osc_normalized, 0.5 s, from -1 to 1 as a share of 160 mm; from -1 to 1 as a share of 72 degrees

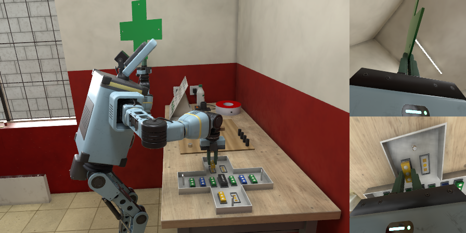R 347 -523 45, 0 -1 -100, 91 -41 0, 19. L 345 343 477, 7 3 100, -87 -49 8, 4. Base. Camera -249 -1416 635, 40 86 -32, 90 -43 -5

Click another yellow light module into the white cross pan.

[-0.002, -0.014, -0.115, 0.000, 0.000, 0.000, 1.00, 0.000, 0.000, 0.000, 0.000, 0.000, 0.000, 0.99, 0.000, 0.000, 0.000]
